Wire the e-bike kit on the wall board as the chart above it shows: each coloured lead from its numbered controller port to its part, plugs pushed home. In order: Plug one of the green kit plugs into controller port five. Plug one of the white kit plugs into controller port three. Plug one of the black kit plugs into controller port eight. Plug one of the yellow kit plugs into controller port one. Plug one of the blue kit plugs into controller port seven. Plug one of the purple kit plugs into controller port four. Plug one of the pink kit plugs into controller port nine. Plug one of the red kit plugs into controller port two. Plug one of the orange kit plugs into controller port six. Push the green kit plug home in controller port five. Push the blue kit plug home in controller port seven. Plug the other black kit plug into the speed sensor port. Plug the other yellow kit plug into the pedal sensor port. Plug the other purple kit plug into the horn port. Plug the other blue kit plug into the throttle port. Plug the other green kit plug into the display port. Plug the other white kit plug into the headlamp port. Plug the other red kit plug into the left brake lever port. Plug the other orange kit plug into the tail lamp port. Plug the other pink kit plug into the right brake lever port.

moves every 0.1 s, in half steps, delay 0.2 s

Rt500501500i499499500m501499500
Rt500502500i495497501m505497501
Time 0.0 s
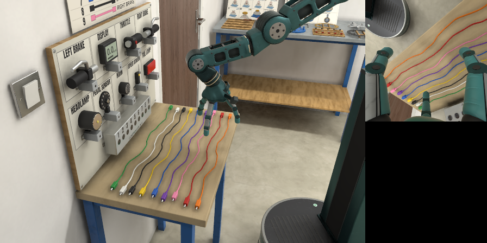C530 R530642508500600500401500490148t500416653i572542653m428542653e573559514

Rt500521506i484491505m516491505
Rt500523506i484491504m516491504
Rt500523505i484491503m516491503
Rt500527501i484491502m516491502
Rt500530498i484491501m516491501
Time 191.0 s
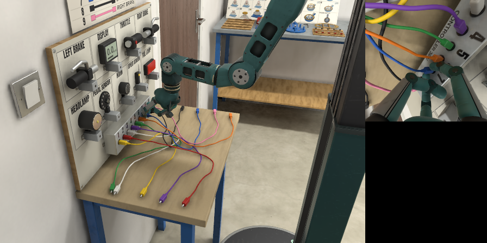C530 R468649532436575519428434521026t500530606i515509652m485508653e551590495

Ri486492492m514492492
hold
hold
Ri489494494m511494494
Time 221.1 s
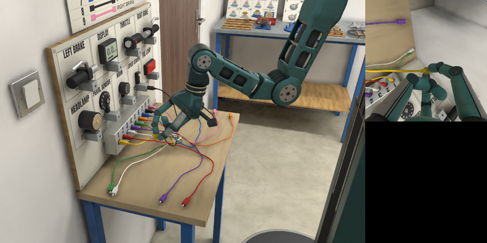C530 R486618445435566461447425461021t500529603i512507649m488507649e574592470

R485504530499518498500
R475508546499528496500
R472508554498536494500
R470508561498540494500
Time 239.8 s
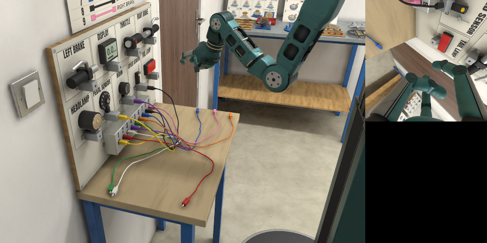C530 R510608558449558564469418549035t500530606i521512652m480512652e578591492

R520560529483532487500
R517566526484532489500
R514572523484532489500
R511580520484532491500
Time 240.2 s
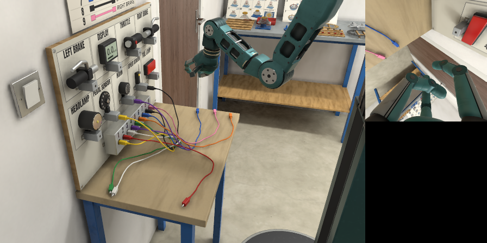C530 R515620564470569566475428565035t500529606i521512652m480512652e574589496

R508584516487532492500
R504592513492534496500
R502596512497536499500
R501588508500532500500
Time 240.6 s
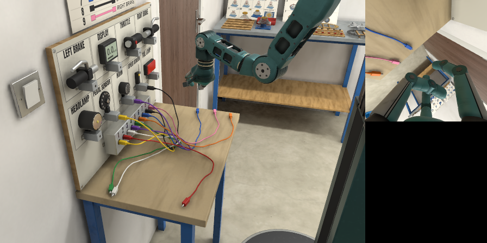C530 R517638568490576564488435575035t500530606i521512652m480512652e570587500

R500570506500524500500
R499552504498518501500
R499536503498512501500
R500520500
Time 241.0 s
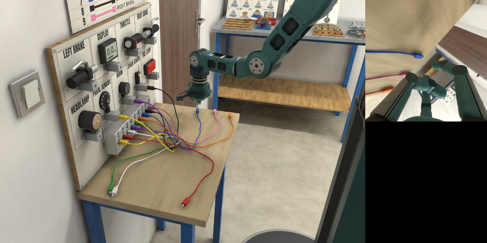C530 R518654570503576565503435576035t500530606i521512652m480512652e565584504

R499506498501502502500
R499500498
hold
R498502501500498500500
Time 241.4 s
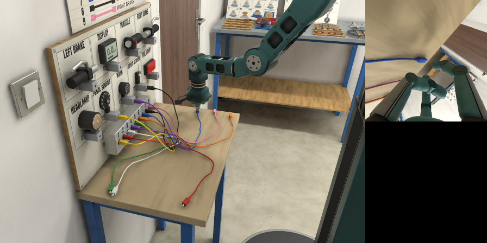C530 R518656570504576565506435576035t500529607i521512652m480512652e565583504

R498512501
R498524501499496498500
R498532501
R498532501
